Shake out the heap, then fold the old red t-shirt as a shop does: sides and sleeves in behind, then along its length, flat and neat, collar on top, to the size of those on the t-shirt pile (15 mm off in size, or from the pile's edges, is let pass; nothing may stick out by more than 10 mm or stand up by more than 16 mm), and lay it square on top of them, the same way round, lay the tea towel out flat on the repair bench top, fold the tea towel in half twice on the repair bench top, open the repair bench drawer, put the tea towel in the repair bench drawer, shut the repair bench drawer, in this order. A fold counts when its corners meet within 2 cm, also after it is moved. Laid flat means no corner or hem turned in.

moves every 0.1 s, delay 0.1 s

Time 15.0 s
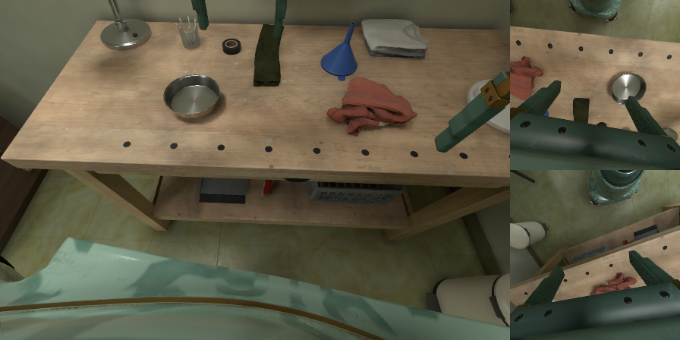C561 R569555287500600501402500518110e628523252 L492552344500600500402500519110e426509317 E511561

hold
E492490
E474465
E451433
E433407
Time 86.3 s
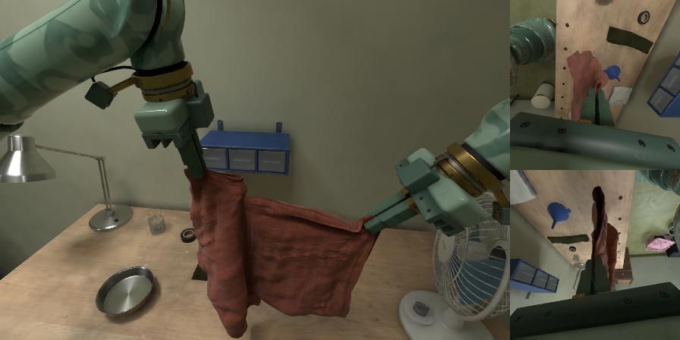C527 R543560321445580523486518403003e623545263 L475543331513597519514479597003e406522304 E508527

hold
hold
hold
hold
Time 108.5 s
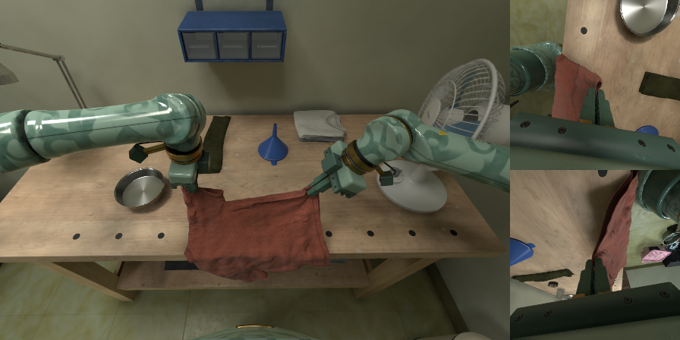C550 R530613330449586505500505400003e615560281 L461613330490599504500496600003e399552299 E500550

R501512513 L501509514
R501512513 L501509512
R501512512 L501509512
R501513512 L501510512
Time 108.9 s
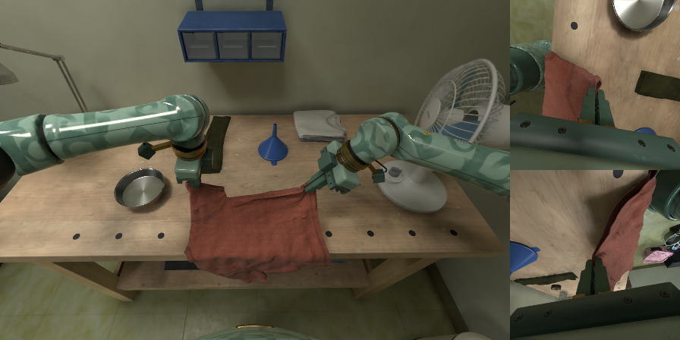C550 R531619336449586505500505400003e612563283 L461617336490599505500495600003e402555300 E500550

R502514511 L500510511
R502513510 L500510510
R501510508 L501508508
R501508505 L501505505
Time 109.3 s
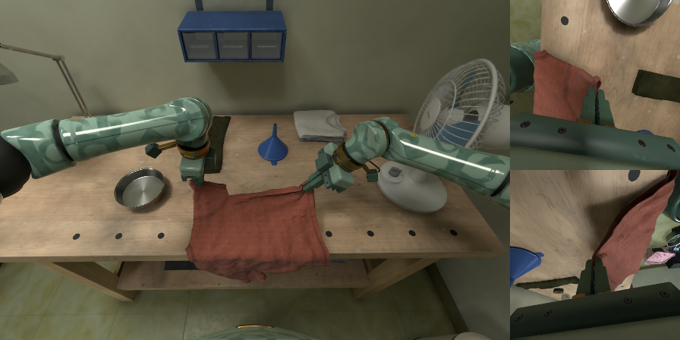C550 R531625341449586505500505400003e609565285 L461621341490599505500495600003e405558300 E500550

R501504502501500499500 L500502502
hold
hold
hold
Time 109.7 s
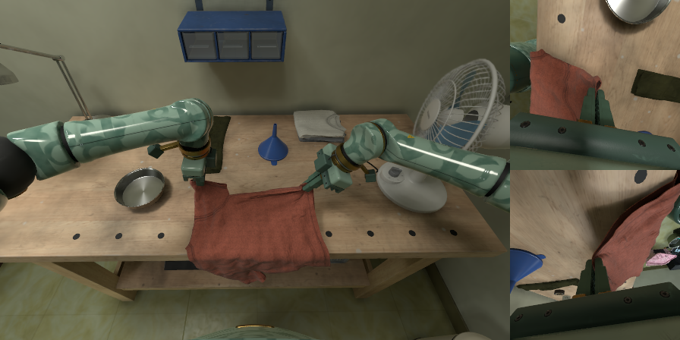C550 R531626342450586505500506400003e608566286 L461623342490599505500495600003e406559300 E500550

hold
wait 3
R501501502 L501501503
R501504504 L501503506
R502506506 L502505510
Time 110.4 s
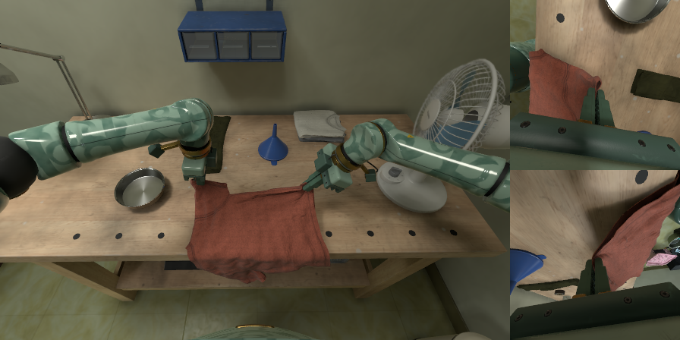C550 R532627342450586505500506400003e608566286 L462623343490599505500495600003e406559301 E500550

R503507508 L503506513
R503508509 L504507514
R503508509 L505507513
R504507508 L505507513
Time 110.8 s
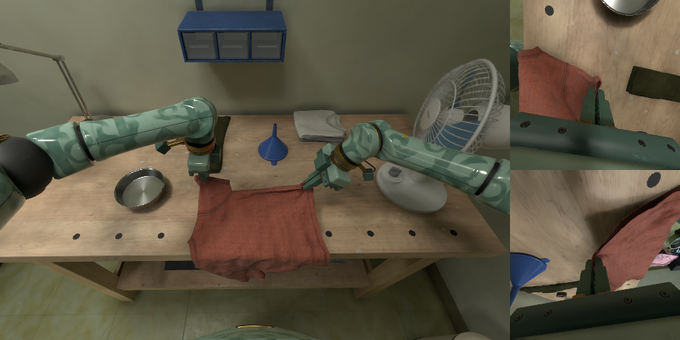C550 R533630346450586505500506400003e606568287 L463626348490599505500495600003e410561302 E500550

R504507508 L504506514
R504507508 L505506514
R504507508 L505506514
R505507508 L505505514
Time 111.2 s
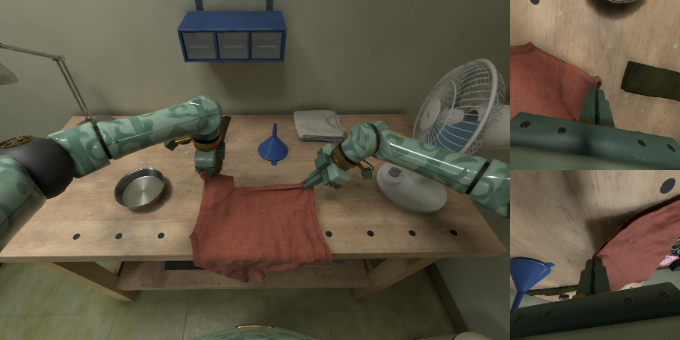C550 R534633350450586505500506400003e603569288 L465629354490599505500495600003e417563303 E500550

R504507508 L506505514
R504506507 L506505514502500500500
R505506507 L506505514503500500500
R505506507501500499500 L506504514504500500500
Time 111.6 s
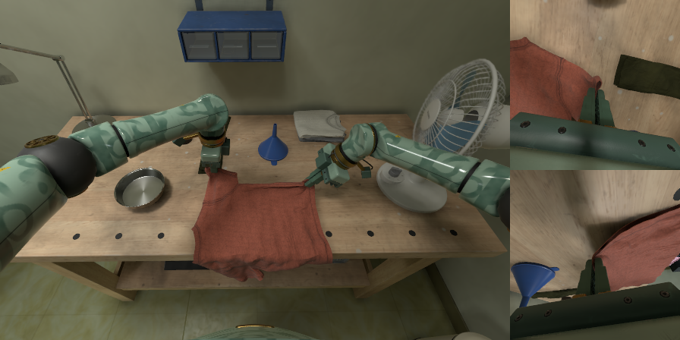C550 R536637353450586505500506400003e601570290 L468631361490599506500494600003e424564305 E500550

R505506507 L507504514506500500500
R506506507502500499500 L507504515506500500500
R506507507502500499500 L507504515505500500500
R506507507502501499500 L508504515505500500500
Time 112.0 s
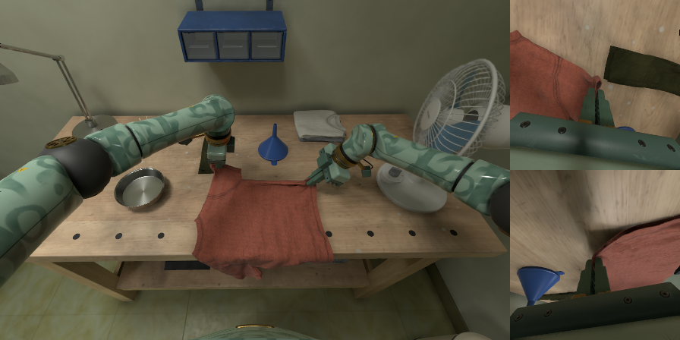C550 R539640356451587507500508400003e599571291 L471634367490599513500487599003e430565305 E500550

R505506506 L508504514506500500500
R506505506501500499500 L509503514506500500500
R506505506502500499500 L509502514505500500500
R505504505 L507502512504500500500
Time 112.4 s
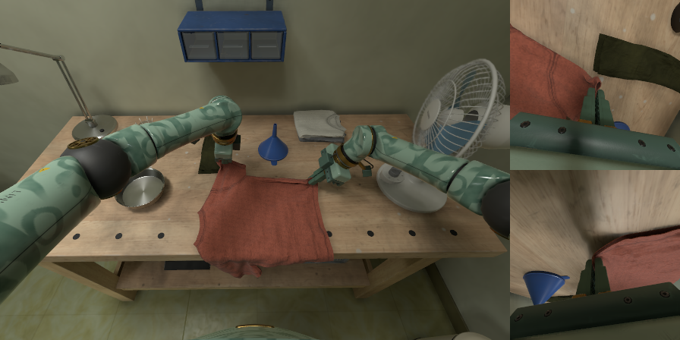C550 R541642360452587509500510400003e597572291 L475636374490597520500480598003e437565305 E500550

R503503503 L505501508504500500500
R501502501 L502500504
hold
hold
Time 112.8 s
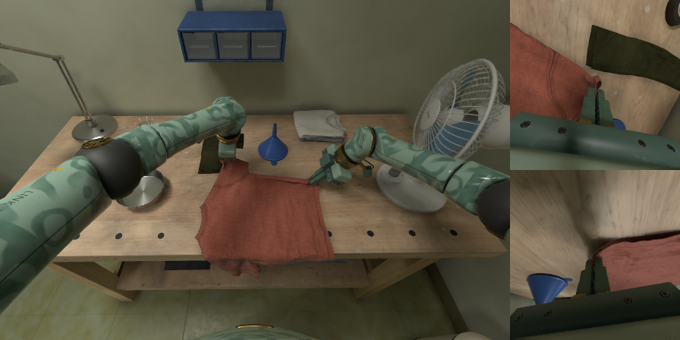C550 R542644361452587510500511401003e596573292 L476636377490597524500476597003e442565305 E500550

hold
R501499500
hold
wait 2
L502500502502500500500
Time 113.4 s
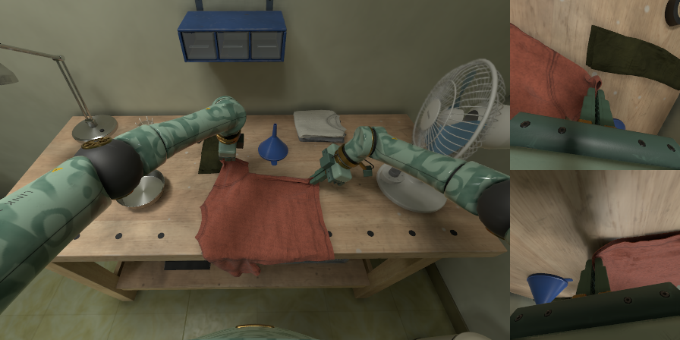C550 R542644361452587510500511401003e596573292 L476636377490597524500476597003e442565305 E500550

L503501505504500499500
L504502505505500499500
L504502505505500500500
L504502506505500500500
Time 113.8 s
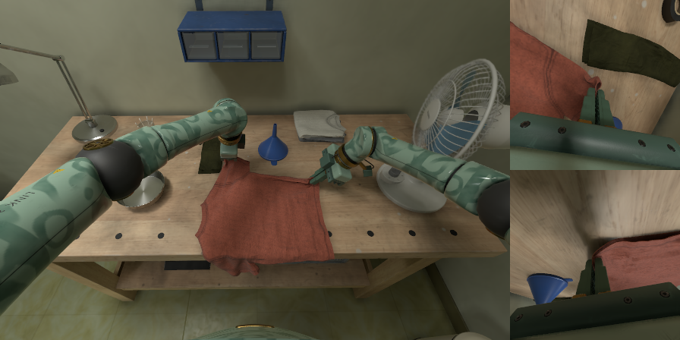C550 R542644361452587510500511401003e596573292 L478637379491595530500470596003e442566305 E500550

L504502506505501499500
L504501505505501499500
L503501505505500499500
hold
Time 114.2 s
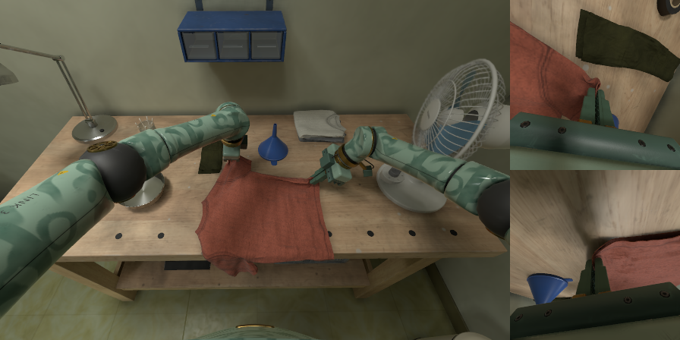C550 R542644361452587510500511401003e596573292 L480638381492593536500464593003e443567305 E500550

hold
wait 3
L500500500
hold
hold
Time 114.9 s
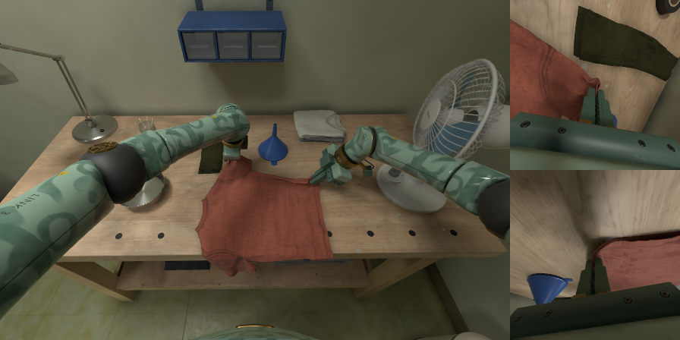C550 R542644361452587510500511401003e596573292 L480638382492592538500462593003e443567305 E500550

R499498498501500499500 L500495497
R499497497502500499500 L500491494
R500496497503500498500 L499487491
R500496496503501498500 L499485488
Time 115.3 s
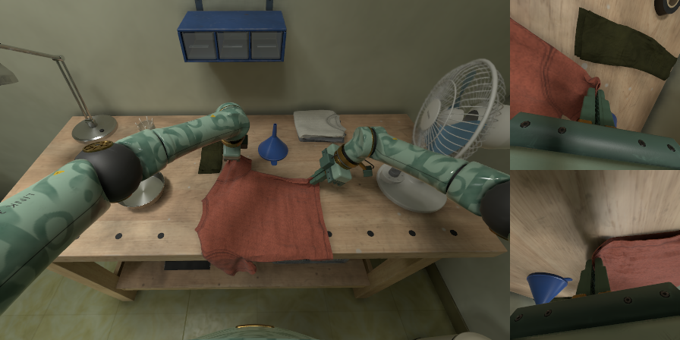C550 R542643360453587511500512401003e597572291 L480636381492592538500462593003e441567305 E500550

R500496496504501498500 L499484486
R499496495504500498500 L499486485500500501500
R500497495504500497500 L500489485501500500500
R500497495503501497500 L500492484
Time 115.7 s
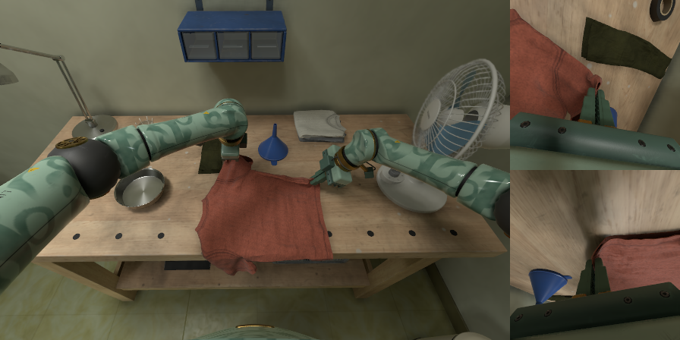C550 R542642359456588516499518402003e601572289 L479630375492592538500462592003e432565305 E500550

R500498495503501498500 L499493483501500500500
R499498495504500498500e507496497 L499494482501501499500
R500498494503500498500 L500495481501501499500e484497498
R500498495503501498500 L500495480502500499500
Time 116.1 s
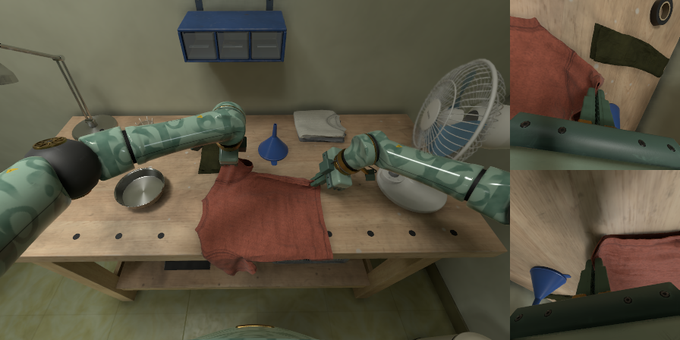C550 R542641357459589521499523403003e603570287 L479627368493591540500460591003e424565304 E500550

R499499495503501498500 L500495480502500499500
R499499494504500498500 L500497480501501499500
R500498494504500498500 L500497481501501499500
R500499495503501498500 L499498481502500499500
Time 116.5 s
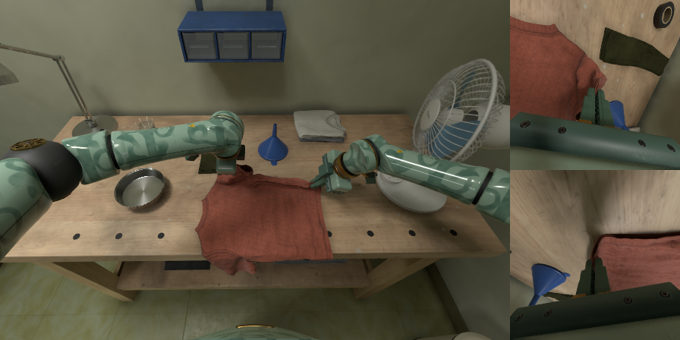C550 R542641355462589526499528404003e606570286 L479625360495590543500457590003e418564303 E500550

R500500495503501498500 L500500481502500499500
R500500495503500498500 L500502481
R500500495503500498500 L500503482501501499500
R500501496503501498500 L500505482502501499500
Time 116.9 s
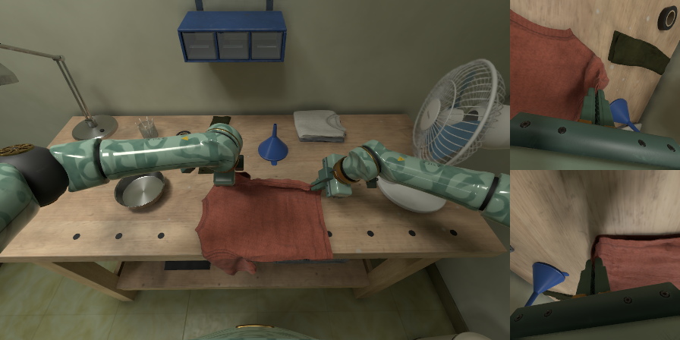C550 R542641352465589531499532405003e608570284 L479625351496589545500455589003e414566301 E500550

R499501496503501498500 L500508481502501499500
R500502495503500498500 L500509482502500499500
R500502495503500498500 L500510483502500499500
R500502496503500498500 L500510483
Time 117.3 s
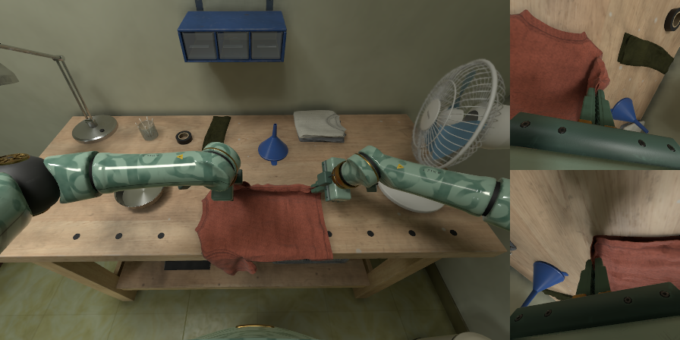C550 R542641351468588535499537407003e609570282 L479628344498588548500452588003e411569299 E500550

R500502496503501498500 L500510483501501499500
R500503496 L500511484
R500503496502500499500 L500511485501500500500
R500503496 L500512485
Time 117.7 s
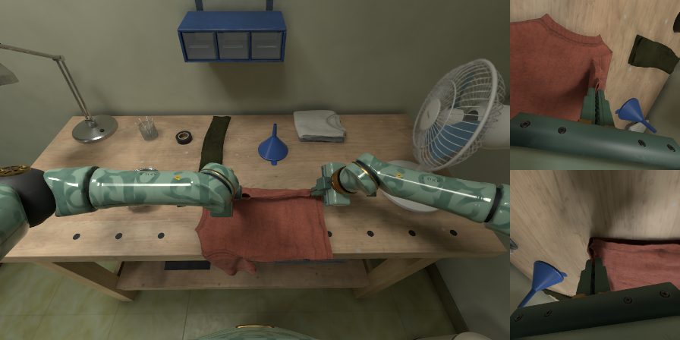C550 R542642349471587539500540409003e609571281 L479633337500587549500451587003e409572296 E500550

R500503496501500499500 L500512485
R500503496501500499500 L500513485
R500503496501500499500 L500514486e500506496
R500503496501500499500 L500515487e500506496
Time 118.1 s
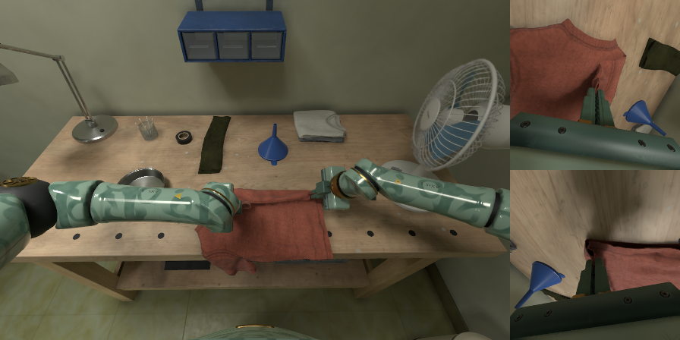C550 R542644348472587541500542409003e610572280 L479638330499587550500450587003e409576294 E500550

R500503497 L500512490
R500502498501501500500 L500509493
R500501499
L500501498
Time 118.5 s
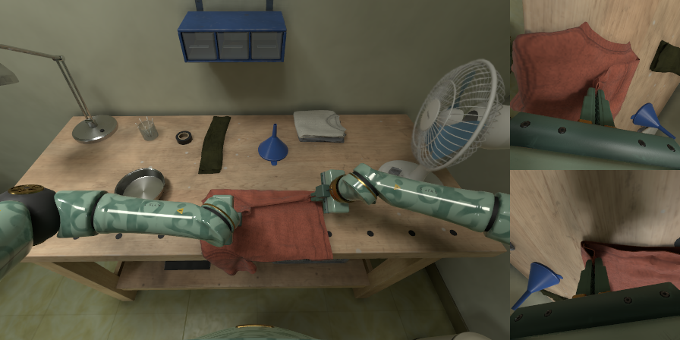C550 R542645347473587542500543410003e610573279 L479644326499587550500450587003e409579293 E500550

hold
hold
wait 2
R500501499 L499502499
R500502499 L499504497
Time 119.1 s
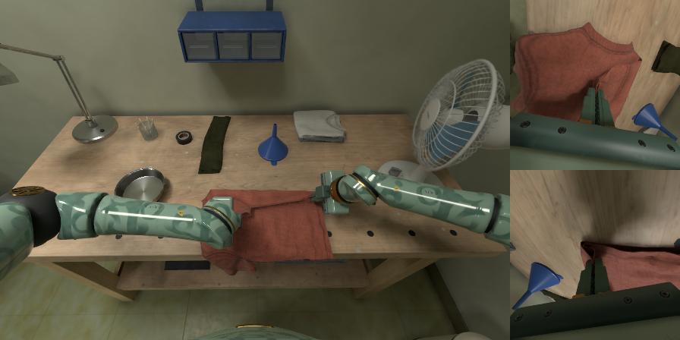C550 R542646346473587542500544410003e610574279 L479644325499587550500450587003e409579292 E500550

R500502499 L500504497500500499500
R500502499500499499505 L500503498500500499505
hold
R500500500500500500505 L500500499500500500505
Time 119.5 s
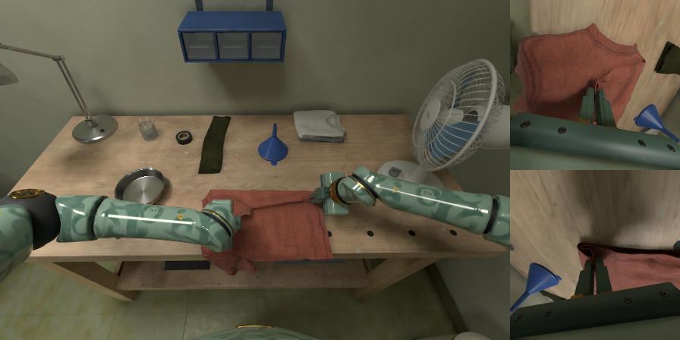C550 R542647346473587542500544410006e610574279 L479646325500587550500450587006e409580292 E500550

hold
R500500499500500500505 L500500500500500500505
L500500500
R500499499 L500499499
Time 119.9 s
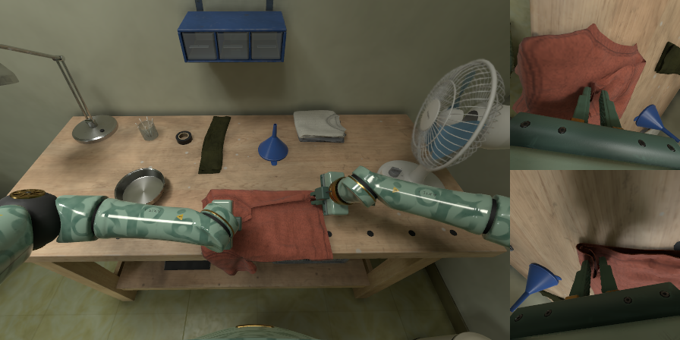C550 R542647346473587542501544410016e609574279 L479646325500587550500450587016e409580292 E500550

R501497498 L500497497
R502495497500500500504 L500495495500500500504
R503492495 L500493493
R504489493 L500490492
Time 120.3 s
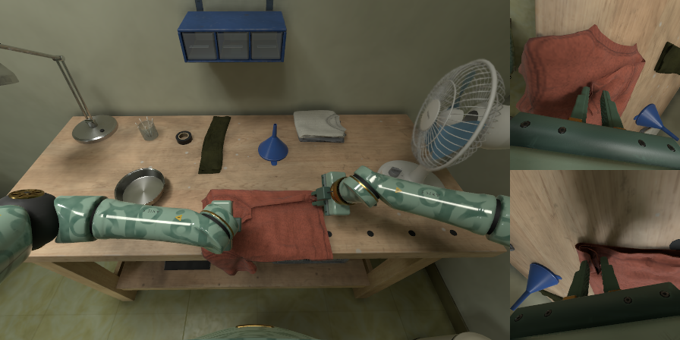C550 R543646345473587542501544410020e610574279 L479645323500587550500450587020e408580291 E500550

R506488493 L500488492
R505488493500500500506e509490497 L500488493500501500506
R505489494 L499488496502504499500
R504490495500500500503 L498488499503506498505
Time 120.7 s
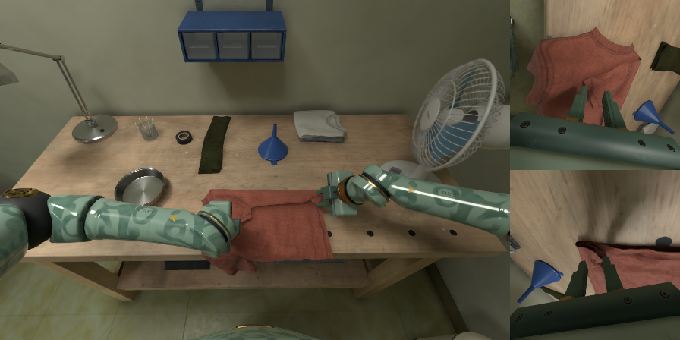C550 R545640342473587542501544410026e614570277 L479640320501587550501450587026e407579291 E500550

R505490496 L496488500503508497500
R504490496500500500504 L495488499503508497504
R505490496 L492487499503508497500
R505491496499500500503 L490487500503508497505
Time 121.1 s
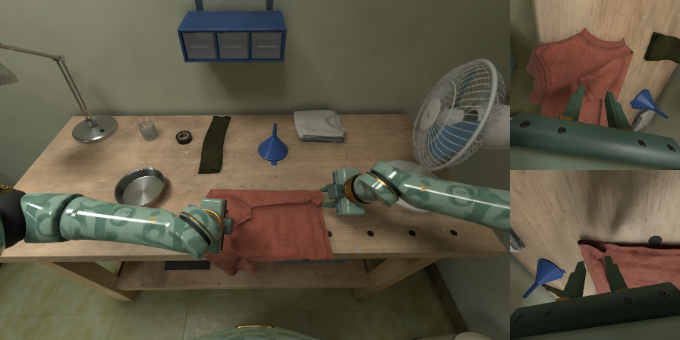C550 R547636340474587542501544410033e617567275 L477634320511584554509446583035e401576290 E500550

R505491497 L489486501503508498500
R504491498 L489487500503507498500
R503494498 L493492500502505498500
R501498499
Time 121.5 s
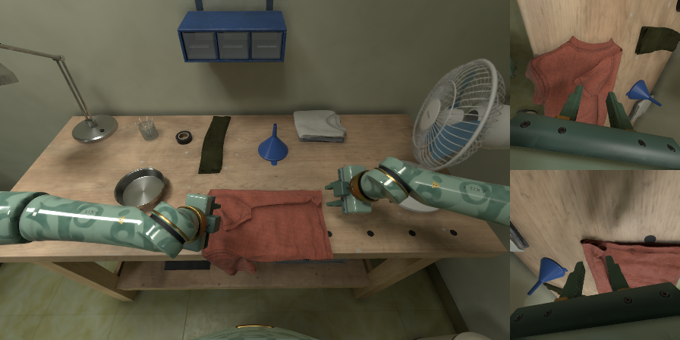C550 R549633339474587541501543410036e619565273 L473629320519581555515442580040e391570287 E500550

L500499500
hold
B499500500
B491500500
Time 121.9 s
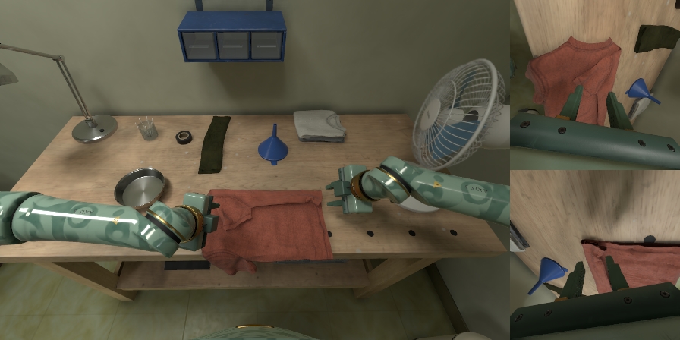C550 R549632339474587541501543410036e619565273 L472629320521581555516441579040e390569286 E500550

B476500500
B461500500
B451500500
B448500500
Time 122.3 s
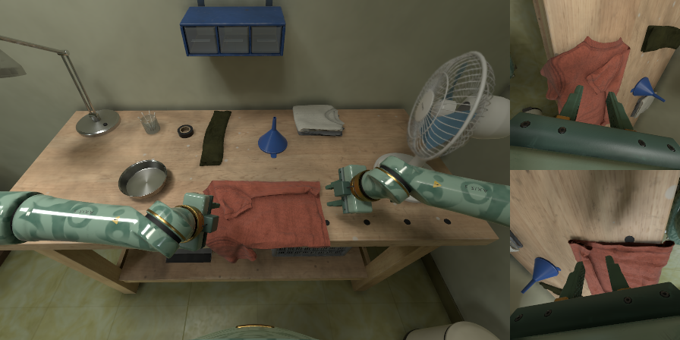C550 R549633339474587541501543410036e619565275 L472629320521581555516442580040e390569288 E500550

B451500500
B461500501
B476500501
hold
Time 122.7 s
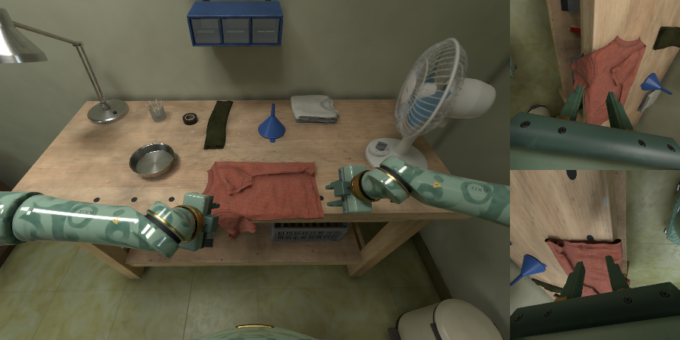C550 R549632340474587542501543410036e619565276 L472628320521580556516441579040e390570288 E500550

hold
hold
hold
hold
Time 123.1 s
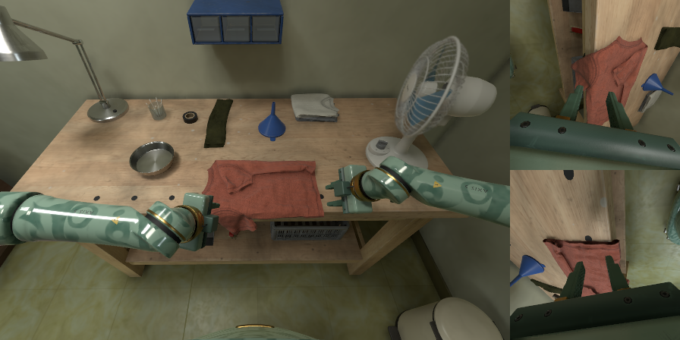C551 R549633339474587541501543410036e619565272 L472629320521581555516442580040e390569285 E500550

hold
hold
hold
R500499499 L500501499
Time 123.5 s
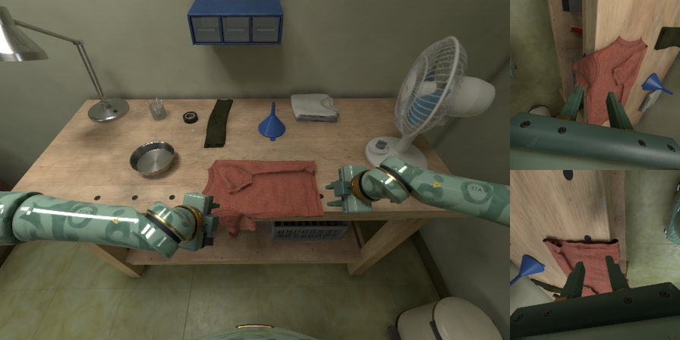C550 R549633339474587541501543410036e619565273 L472629320521581555516441579040e390569286 E500550

R500498499e501502500 L500503499e499511495
Re502504501 L500507500e498520492
Re503506501 L499510500e498523493
Re503507501 L500512500e499524494
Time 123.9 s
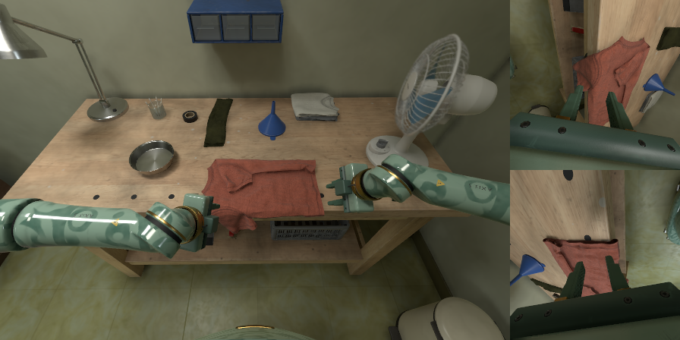C550 R549630339474587541501543410036e620563273 L472629320521581555516442580040e390572284 E500550

Re504508502 L500515500e499526494
R500498500e504510502 L500517499e499528495
Re504512502 L500519499e500530495
Re504512502 L500520500e500531495
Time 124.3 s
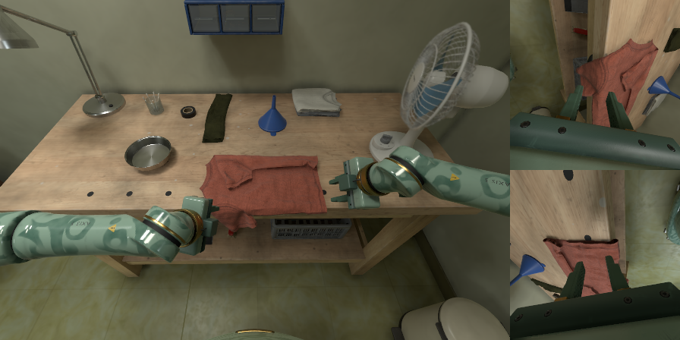C550 R549624337474587541501543410036e621561272 L472629318521581555516442580040e389577280 E500550

Re504512503 L500520500e500531495
Re504512503 L500520500500500500500e500531496
R499499501e503512503 L500519500e501530496
Re503511503 L500518500e501528495
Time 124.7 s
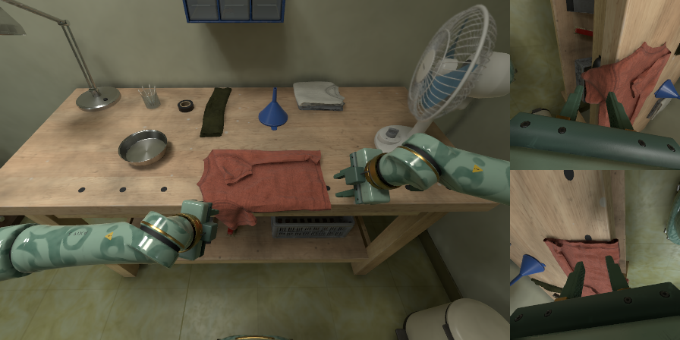C550 R549613334474587541501543410036e623556270 L472629315521581555516442580040e389580275 E500550

R500500500e503510503 L500516499e501526495
R500500500e502509502 L501514499e501524496
Re502508502 L500511500e502520495
Re501506502 L500508500e501516494
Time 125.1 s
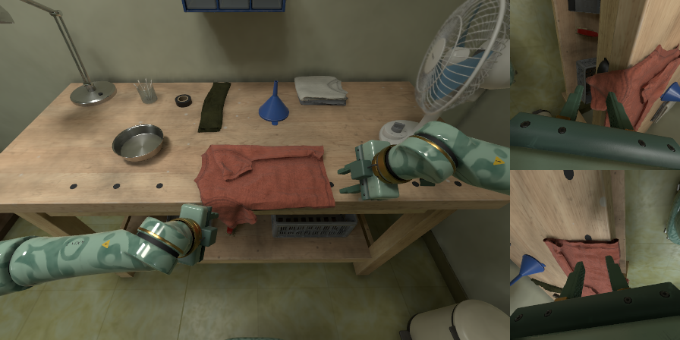C550 R549606332474587541501543410036e624553269 L472628313521581555516442580040e389584271 E500550

R500501500 L500505499e502513494
Le502509495
hold
hold
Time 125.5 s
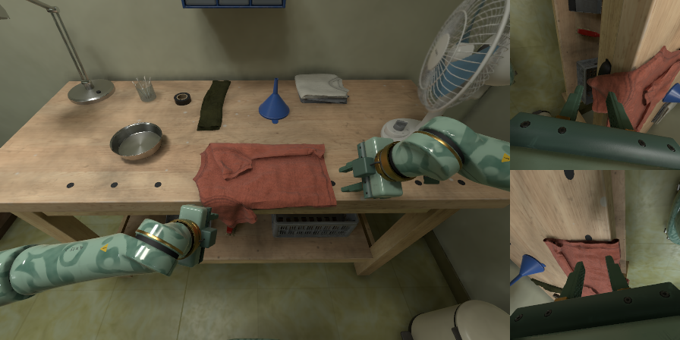C550 R549604331474587541501543410036e625553269 L472628312521581555516442580040e390588268 E500550

hold
R500501497 L499501498499500497500
R500501495501500501500 L497502497499499494500
R500501493502500502500 L495503495498498490500
R500502491502499502500 L495504494497498487500
